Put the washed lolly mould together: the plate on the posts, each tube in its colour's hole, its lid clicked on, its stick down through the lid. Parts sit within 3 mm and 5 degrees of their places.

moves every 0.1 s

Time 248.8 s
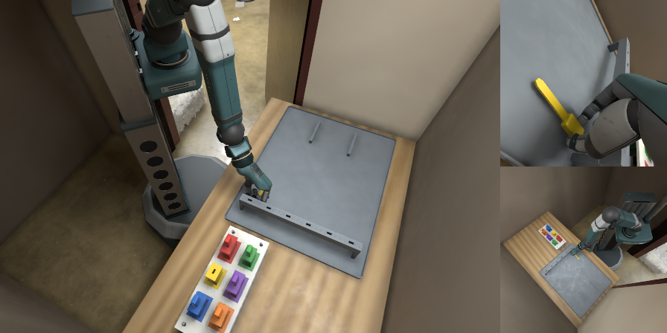C554 R501702363482594472584500446007t515531625i515563626m507543572e470567411

R504501505508510495500
R508501510513517490500
R511501514516525485500
R512501517517530481500
R511502519517533478500
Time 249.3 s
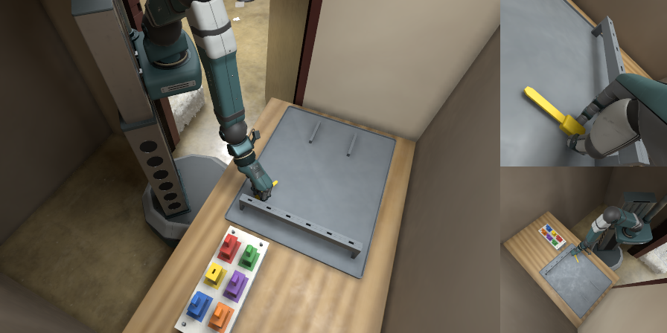C554 R506702369498600498560499420007t514531625i515563626m507543571e471566413

R511502520514531477500
R510502520511528477500
R508502517507521481500
R506501512504514485500
R503488507502507492500t503503500m500500499
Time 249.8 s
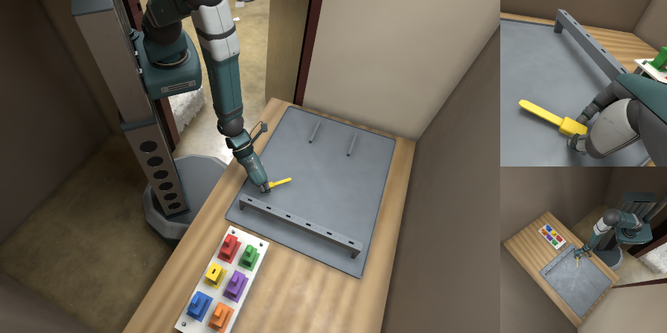C554 R511702378536593508521500402006t514532624i515563626m507543571e474568414

R498472501501503497500
R484457494500505499500
R468451487500508500500
R452461476499509504500t499503499
R442476465499507509500
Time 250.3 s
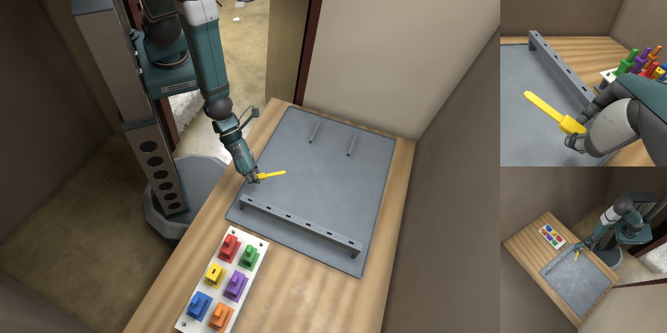C554 R500683373537593503509500400007t516531625i515563626m507543571e460552423

R440489455499502515500
R441495448498495520500
R444499443496488523500
R447500439495484524500
R451502436495484522500
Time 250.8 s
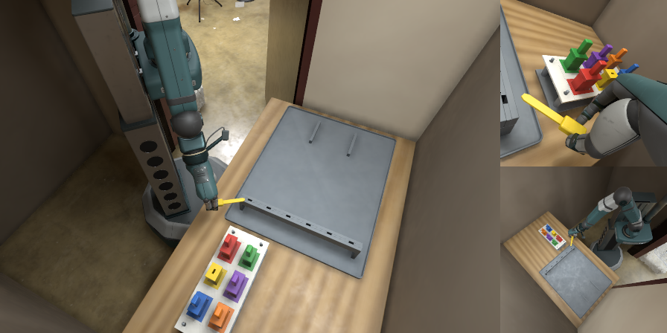C554 R470680347505600501521500402007t515531625i515563626m507543571e447552417

R456504434495486518500
R461511432496494512500
R467519435498501505500
R481527453
R497530474499500501500
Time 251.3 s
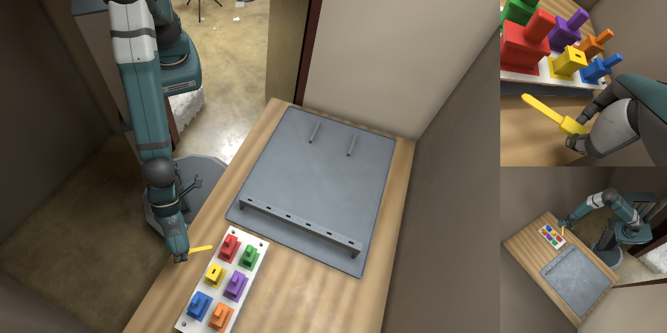C554 R452687316487599498529502404007t515531625i515563626m507543570e441567400

R512518492498498500500
R519502501499497499500
R515485504500499499500
R508476504500502497500
R504476506501509493500
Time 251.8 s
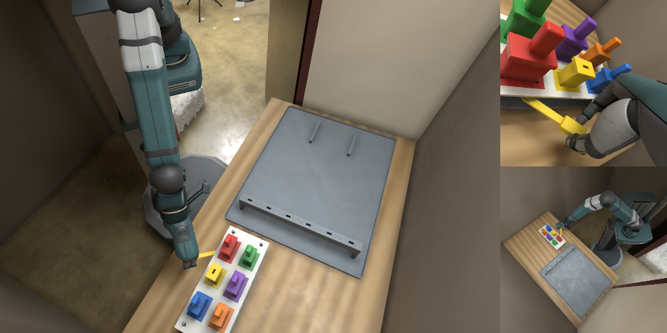C554 R458686315489599496531500405007t515531625i515563626m507543570e443568400

R503482509503515489500
R502487511503520485500
R503489512502523483500
R504490513501524481500
R506491512499524480500
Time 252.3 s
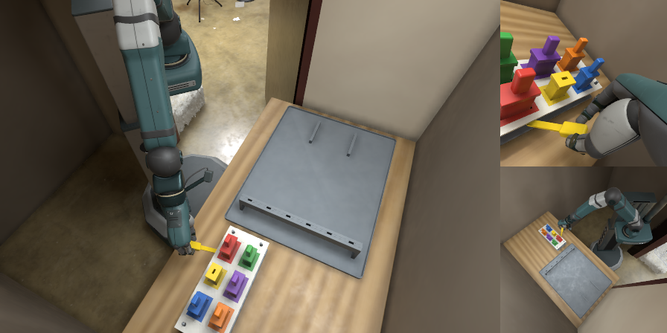C554 R461679321516599499495500400007t515531625i515562626m507543570e442561406

R507492510497523479500
R509493507496521479500
R513494504494518479500
R516494501493515480500
R519494496495508486500
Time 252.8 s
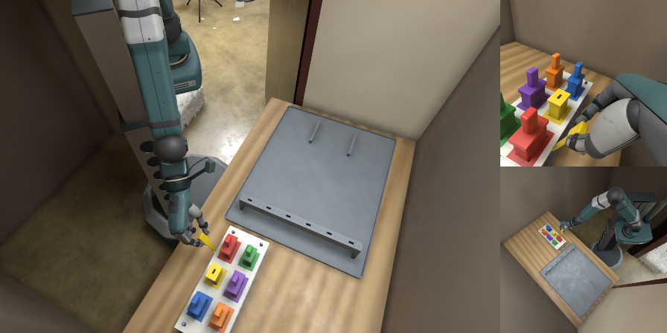C554 R468675323547586479460500408007t515531625i515562626m507543570e443558409

R521494492498502493500
R514488493
R504480498
R499473501
R498472501500499501500
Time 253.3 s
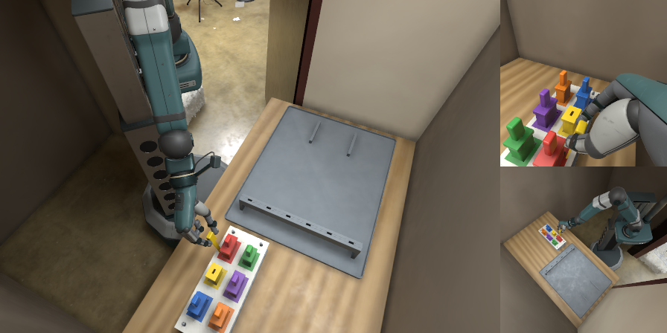C554 R473666321552582476458500409007t515531625i515562626m507543570e445555412

R499473499501499501500
R499475499
R499484499
R499494500
hold
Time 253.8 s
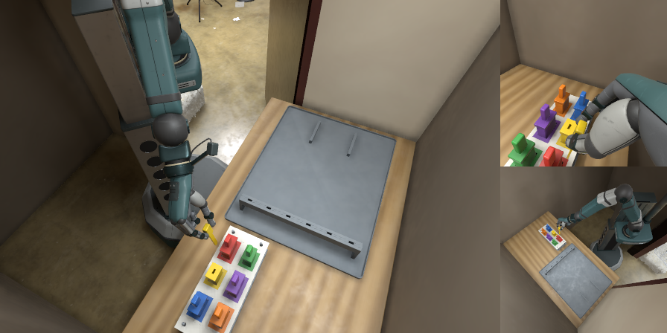C554 R473657320551583477458501409007t515531625i515562626m507543570e443550418

hold
R500489499501500501500
R500477496
R500468491501499501500
R502468485501499502500
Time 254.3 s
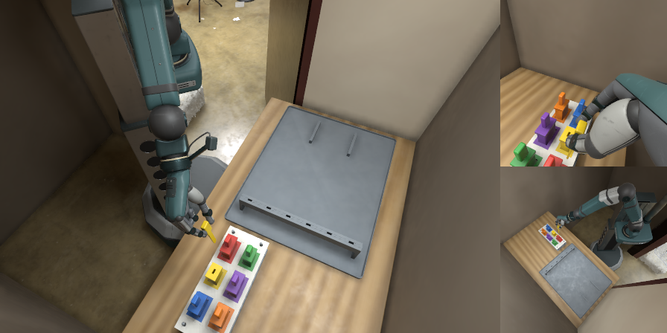C554 R473649319550584478459501409007t515531625i515562626m507543570e442548422

R509487469502498502500
R515510456502498502500
R514526461502498502500
R509528476
R504518491
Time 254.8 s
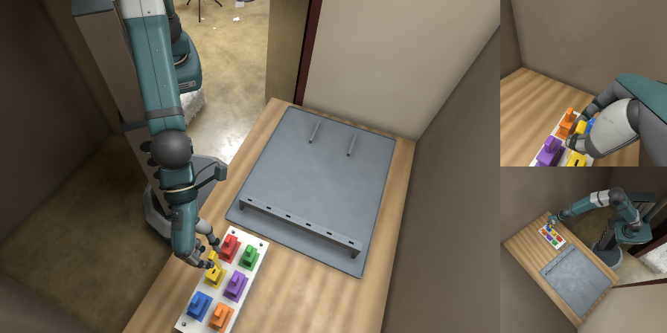C554 R478653302548586483462503408007t515531625i515562626m507543570e445558410

R501507498499500500500
hold
hold
R493503503499500501500
R487507506498501501500
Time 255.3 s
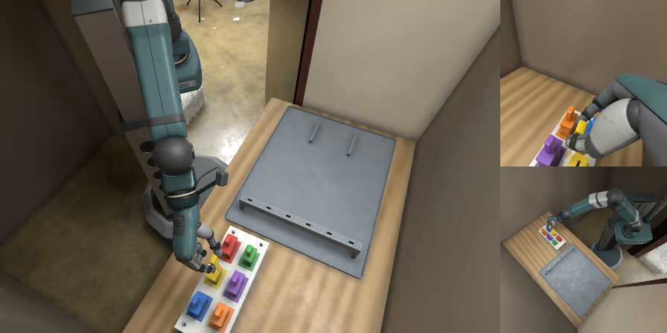C554 R477655302548586482462502408007t515531625i515562626m507543570e445559409

R487509506498501501500
R491509504
R496508501
R499507500
hold
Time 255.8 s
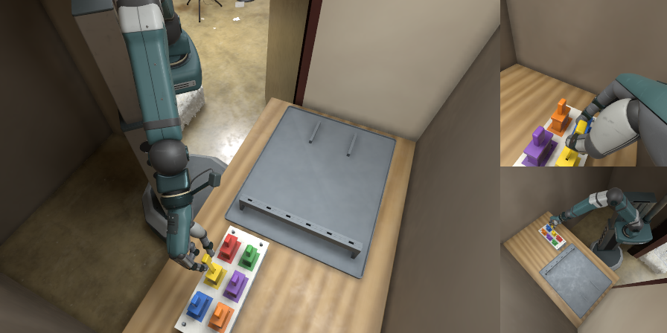C554 R473659304547586480461500408007t515531625i515562626m507543570e444559408

hold
hold
hold
R502501500498503496500
R504504500496506492500
R504510501496506492500
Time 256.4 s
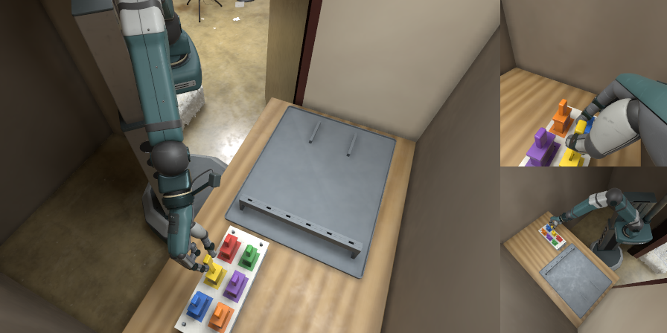C554 R474660303551583476457500410007t515531625i515562626m507543570e445560408

R502516500497504494500
R501525500
R500530500
R500526500
R500519500i500498499
